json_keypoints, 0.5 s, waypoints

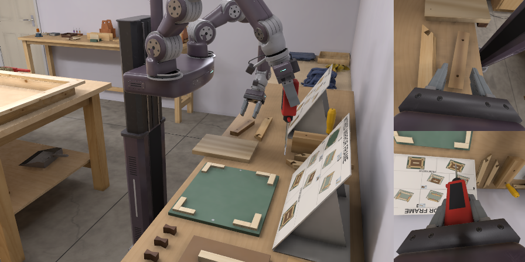R 526 -259 327, 39 10 -91, -26 97 0, 46. L 278 267 59, -14 -64 -76, -98 22 0, 54. Base. Camera 624 -1317 659, -33 86 -39, 93 36 0
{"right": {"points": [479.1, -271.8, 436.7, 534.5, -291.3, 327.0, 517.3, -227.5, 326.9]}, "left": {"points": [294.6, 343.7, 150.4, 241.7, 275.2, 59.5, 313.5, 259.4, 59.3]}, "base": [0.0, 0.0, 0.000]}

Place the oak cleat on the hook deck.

{"right": {"points": [478.6, -271.7, 437.7, 532.8, -286.3, 328.0, 518.2, -232.3, 327.8]}, "left": {"points": [291.5, 331.2, 114.4, 238.7, 262.8, 23.5, 310.5, 246.9, 23.4]}}
